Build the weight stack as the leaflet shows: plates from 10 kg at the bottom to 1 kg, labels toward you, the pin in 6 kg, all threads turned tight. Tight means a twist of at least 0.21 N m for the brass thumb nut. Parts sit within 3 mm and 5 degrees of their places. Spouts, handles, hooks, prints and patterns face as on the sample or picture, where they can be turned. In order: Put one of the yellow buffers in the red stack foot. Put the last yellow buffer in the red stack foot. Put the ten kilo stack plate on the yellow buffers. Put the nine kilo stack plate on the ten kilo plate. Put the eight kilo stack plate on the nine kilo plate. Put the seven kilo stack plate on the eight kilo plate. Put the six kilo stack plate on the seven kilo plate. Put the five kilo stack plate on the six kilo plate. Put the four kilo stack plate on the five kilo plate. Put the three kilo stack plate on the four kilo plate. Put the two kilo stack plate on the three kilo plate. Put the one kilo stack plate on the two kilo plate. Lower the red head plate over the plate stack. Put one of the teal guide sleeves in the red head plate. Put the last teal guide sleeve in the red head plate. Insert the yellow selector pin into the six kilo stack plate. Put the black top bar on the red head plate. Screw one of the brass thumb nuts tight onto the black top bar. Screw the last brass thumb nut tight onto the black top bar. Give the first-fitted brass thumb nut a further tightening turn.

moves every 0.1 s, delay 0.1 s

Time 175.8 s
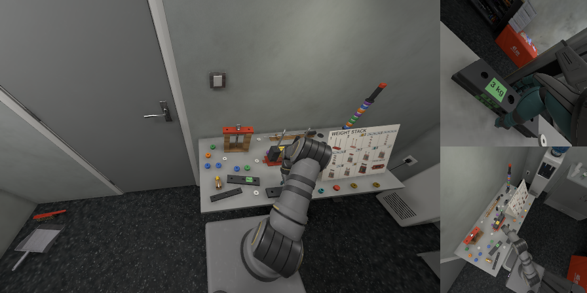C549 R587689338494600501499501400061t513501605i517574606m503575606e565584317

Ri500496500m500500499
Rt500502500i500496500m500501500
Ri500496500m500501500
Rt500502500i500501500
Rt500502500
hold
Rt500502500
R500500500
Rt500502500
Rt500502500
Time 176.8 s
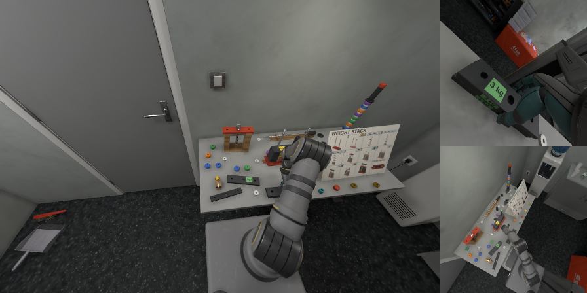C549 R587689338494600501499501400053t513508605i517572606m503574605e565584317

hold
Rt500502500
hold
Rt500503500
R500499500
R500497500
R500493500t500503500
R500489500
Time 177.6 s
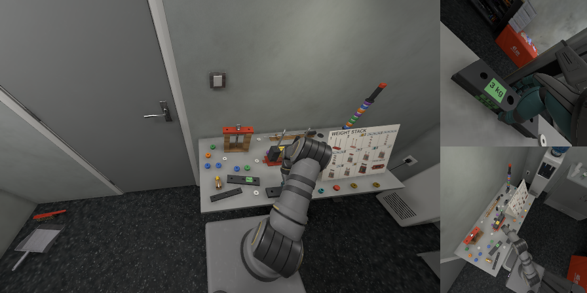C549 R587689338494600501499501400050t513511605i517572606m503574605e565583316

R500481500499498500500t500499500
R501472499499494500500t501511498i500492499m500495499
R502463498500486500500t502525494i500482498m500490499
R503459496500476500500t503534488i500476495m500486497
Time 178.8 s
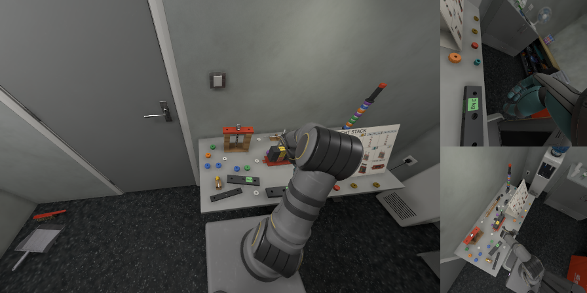C549 R590649335496600496579501438015t513528605i517553605m503558605e550554295

R505452501499464499500t500504500i500495500m500495500
R505452502500463500500t500505500i500495500m500495500
R505452503500463500500t500505500i500494500m500495500
R506453504500463500500t500504500i500494500m500495500
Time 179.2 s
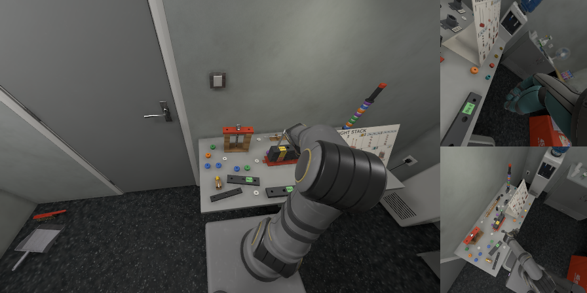C549 R593629335499600495599500486002t513534605i518546606m503551605e539546275

R505455507499463500500m500495500
R506459512499463500500m500494500
R506465518500463500500m500494499
R507471524500463500500t500504499i500497499m500499500
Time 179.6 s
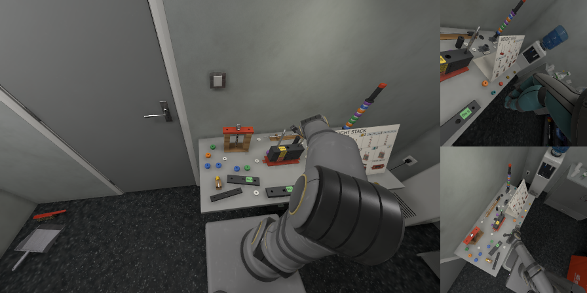C549 R595614339502600495595500532000t513535605i518543606m503544605e533545265

R507478531500463500500t500506498i500496498m500500499
R507485539500463499500i500496499m500501500
R507495548500463499500t501506498
R508503556500463499500
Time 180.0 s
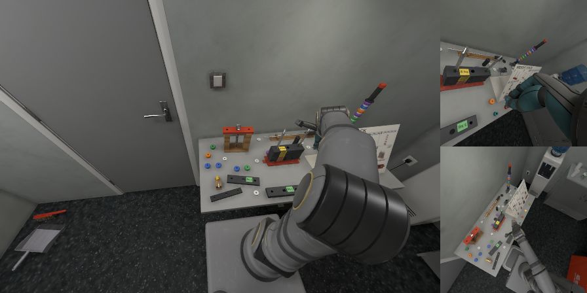C549 R597608352504600496571500571000t512537605i518544606m503545605e537545269

R508510561500464500500i499495498
R508513564501464500500t501504499
R508515565501464500500
R508515565501464500500t501505499e544530549
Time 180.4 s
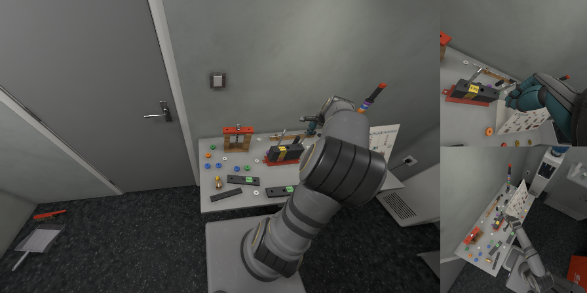C549 R600611374506600498533500594000t512536605i518543606m503545605e548550286

R506516557501469500500
R505518543501477501500t501505498
R503518527501485500500t501504498i500496499
R501516514501492500500
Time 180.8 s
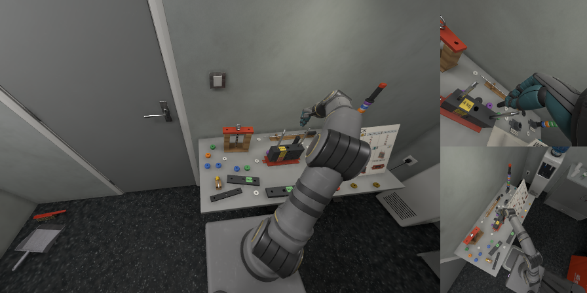C549 R603617391506600500502500600000t512537604i518543606m503545605e561561299

R500511506500496500500
hold
Ri499497499
hold
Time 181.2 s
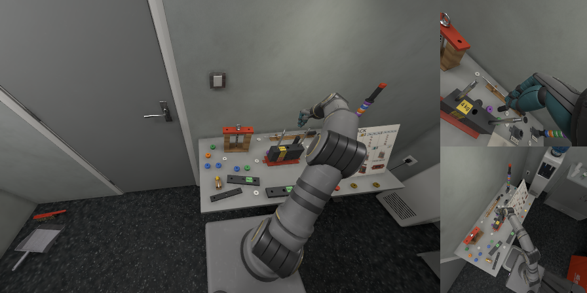C549 R603620393506600500498500600000t512536604i518543606m503545605e562563301

hold
R499496487500507500500t501500499i500501500m500503500
R498492474500515501500t500484502i501516503m500516502
R497486457500524501500t500467501i502533501m500530501
R497482446500530501500t501464500i500538499m500531500
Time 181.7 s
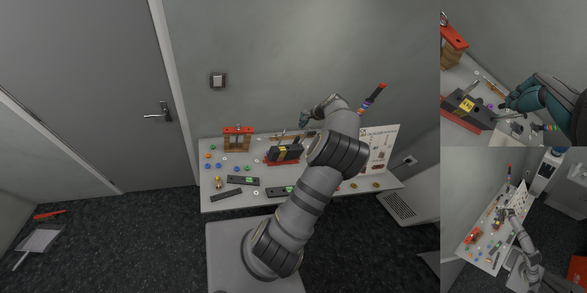C549 R602619387505600500510500600011t512528605i519550608m503554606e556556294

R496480440500534502500i499525497
R496481439500535502500i499515496
R496483440500535502500t500496499i499508497
R496487442500535502500i500505498
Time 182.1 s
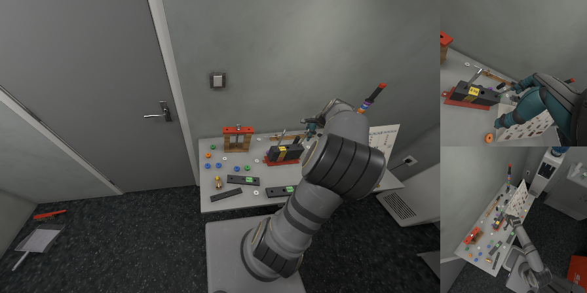C549 R601613369503600499544499590068t513499605i518578607m503580606e546548282

R497494448500536502500i500504498
R498502455499537501500i500504498
R498511464499537501500i500504498
R499518470499537500500
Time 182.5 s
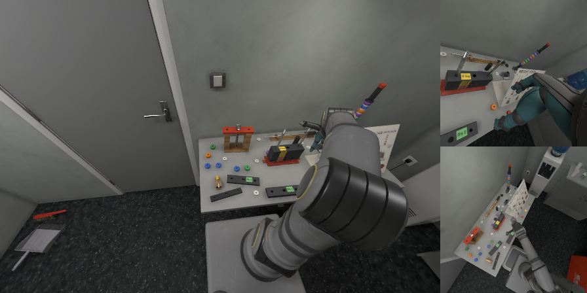C549 R599610349500600499578500562070t512498604i518580607m503580606e537545268

R499526476500537500500
R500532481500537500500i500503498
R500537486500536500500i500503498
R499541490500536500500i500503498
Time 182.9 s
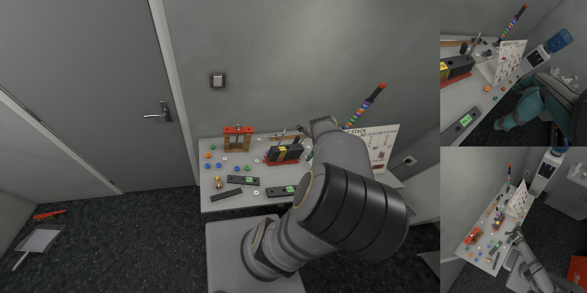C549 R598619339499600499598501520070t512498604i517580607m503580606e536545268

R498543493500536499500i501504498
R497544495500537499500i501504498
R496544497500537499500
R495544498500537500500
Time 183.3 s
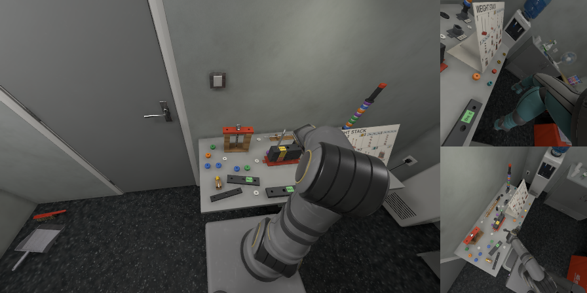C549 R597634336499600500597501475070t512498604i518580607m503580606e542547279

R494544499500536500500
R493543500500536500500e520523540
R491543501500536499500
R490543502500536499500
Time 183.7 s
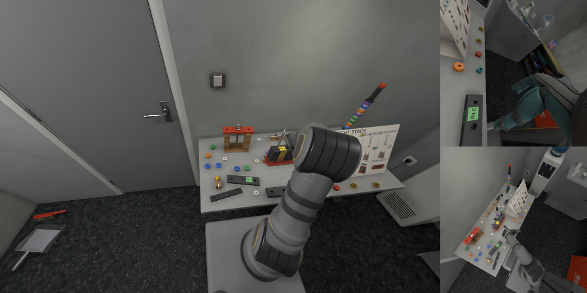C549 R595652335499600500572500431070t512498604i518580607m503580606e550556298

R489543504500536500500
R488542505500536500500
R487542506500536500500
R487542506500535500500
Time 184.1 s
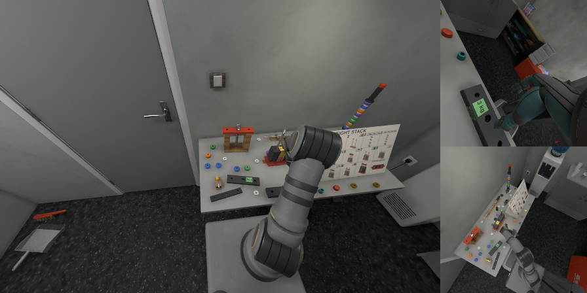C549 R591666336500600500539500408070t512498604i518580607m503580606e555565308

R490543505501528500500
R493540503501520500500e514531515
R496527501501511500500
R498513500
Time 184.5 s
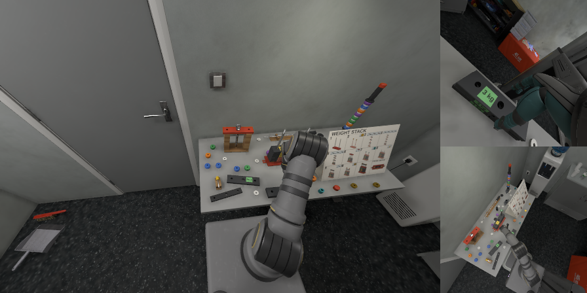C549 R587683338500600500501500400070t512498604i518580607m503580606e561580317

hold
hold
hold
R500506500t500505500i500503498m500496499
R500512500
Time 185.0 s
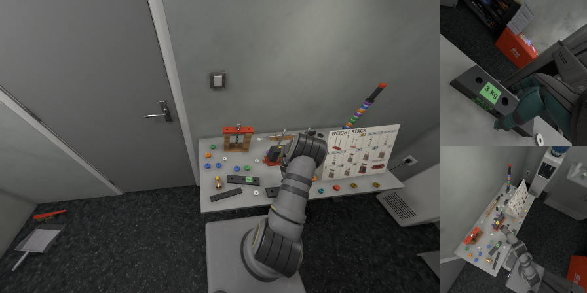C549 R587685338500600500499500400070t512498604i518580607m503580606e561580317

R500514500t500505500m500495500
R500510501t500504500i500503498m500495500
R500506500t500505500i500503498m500495500
Ri500507498m500495500
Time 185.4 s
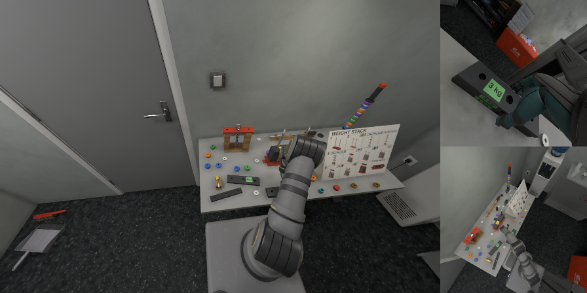C549 R587689338500600500499500400060t513504605i518579607m503574605e561583319

Rt500504500i500508498m500501500
Rt500504500m500501500
Rt500504500
Rt500504500
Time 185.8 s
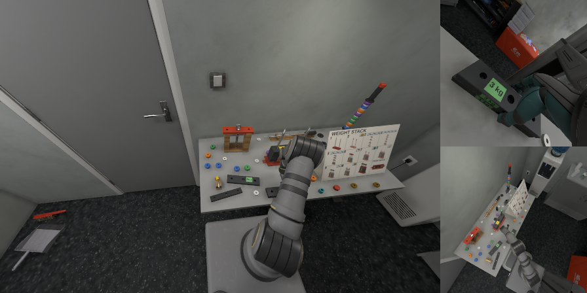C549 R587690338500600500499500400059t513509605i518586605m503575605e561583319

Rt500504500
hold
Rt500503500
hold
Rt500502500
Rt500505499i500496501m500497500
Rt501518496i500486503m500493499
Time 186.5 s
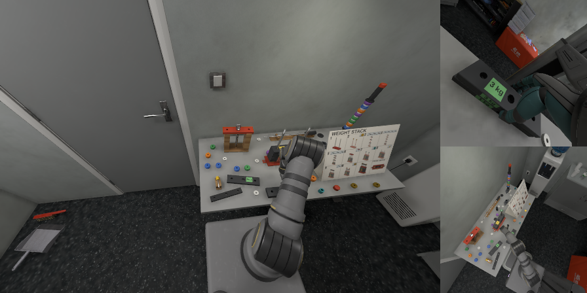C549 R587689338500600500499500400054t513514605i518586605m503575605e561583319

Rt503530491i499478503m500488498
Rt503531490i499479502m500487498
Rt503530489i499483499m501482497
R500497500
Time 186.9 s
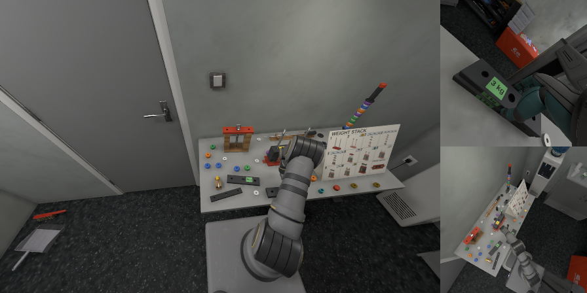C549 R587690338500600500499500400044t513519604i517574608m503575605e561584319

R500494500500500500500t502530489i500484499m501482497
R500490500
R501484500
R501474499500496500500
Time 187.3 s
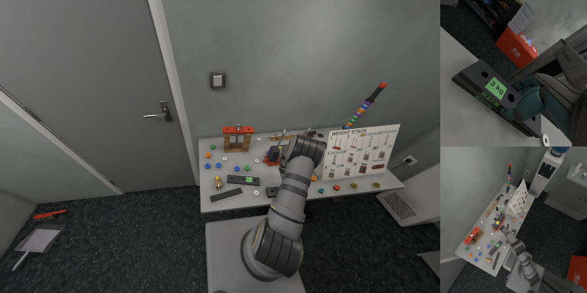C549 R587688338500600500499500400043t514518604i517573607m503574605e561583318

R501461498500491500500
R502453496500481500500
R504450494500472499500e485462478
R505450494499466499500
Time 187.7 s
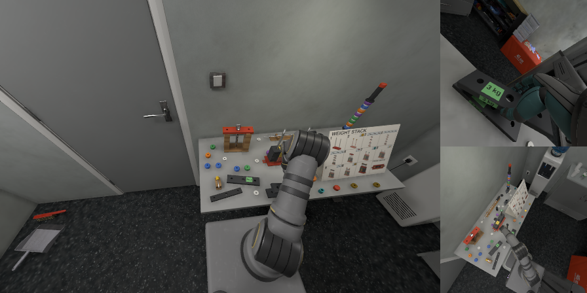C549 R587675337500600500514501401043t513518604i518573607m503574605e558574314

R505450495499464499500
R505449497499464500500
R506449498500464500500
R507448499500464500500
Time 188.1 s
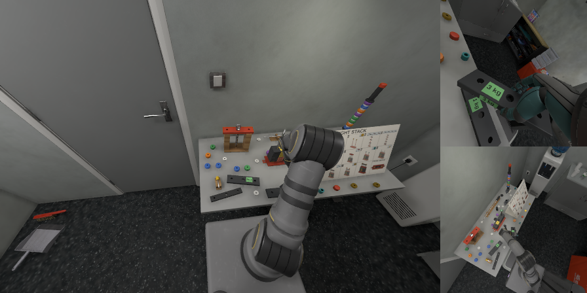C549 R589658336500600500556500417043t513518604i518573607m503574605e551560304

R508447500500464500500
R508446502499464500500
R508446503499464499500
R508446504500464499500
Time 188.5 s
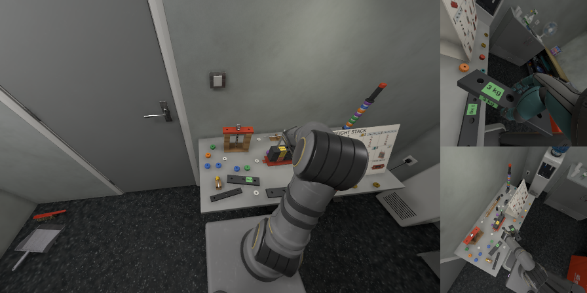C549 R593638336500600500590500456043t513518604i518573607m503574605e543548284

R508446505500463500500
R509448507500463500500
R509451509500463500500
R508456513500464500500
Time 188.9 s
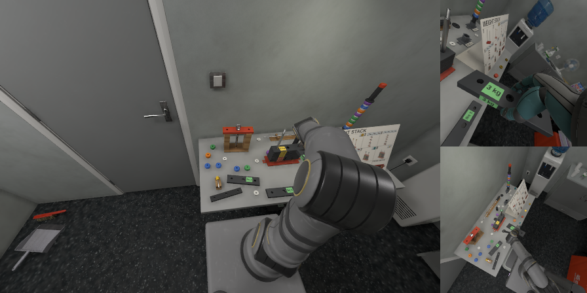C549 R596620338500600500600500501043t513518604i518573607m503574605e537545270

R507462519500464500500
R507469525500463499500
R507477530500463499500
R506485537500463499500
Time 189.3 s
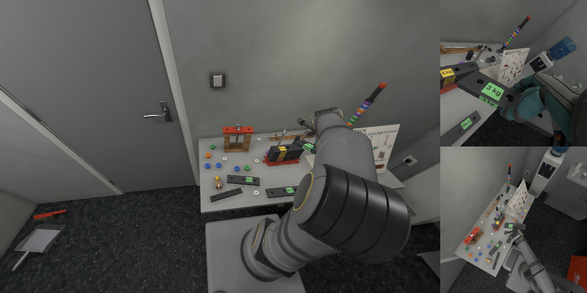C549 R598609346500600500589500545043t513518604i518573607m503574605e536545267

R505491542501463500500
R505499549501463499500
R504505553501463499500
R504510557501463499500
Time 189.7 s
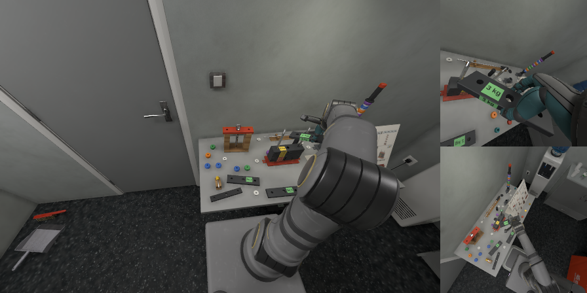C549 R600609363500600500560500580043t513518604i518573607m503574605e542547278

R503511558501463500500e535519544
R503511558501463500500
R503511555501465500500
R502513545501471501500t501530488
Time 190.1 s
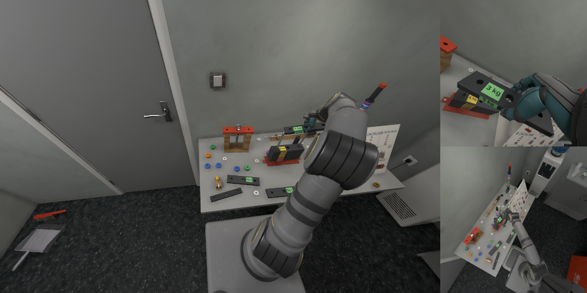C549 R602613381501600500524500597043t513518604i518573607m503574605e552552290

R501514532501479501500
R500513518501488501500
R500510508501494500500
R499505503
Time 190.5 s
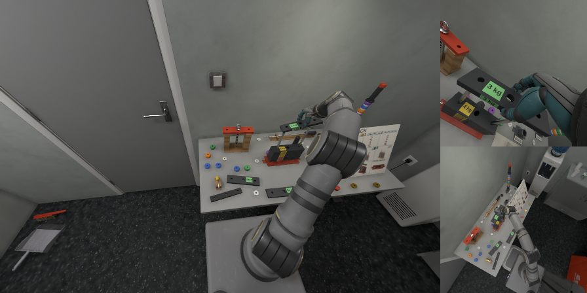C549 R603619392500600500500500600043t513519604i518573607m503574606e562563300

hold
R499498499
hold
hold
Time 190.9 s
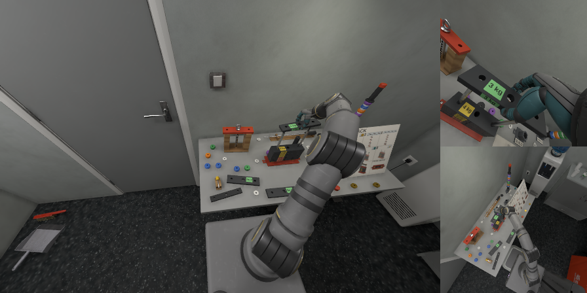C549 R603620393500600500498500600043t513519604i518573607m503575606e563564301

R500497500501500501500
R501497500501500503500
R501498499502500505500
R501497497504499507500
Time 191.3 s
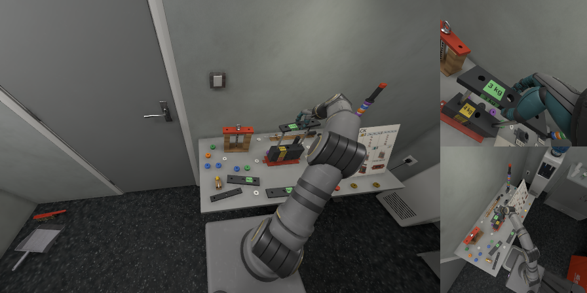C549 R603621393497600501498499600043t513519604i518573607m504575606e564565301

R501497496505499508500
R501497496505499509500
R501497497504500507500
R501498498503500505500
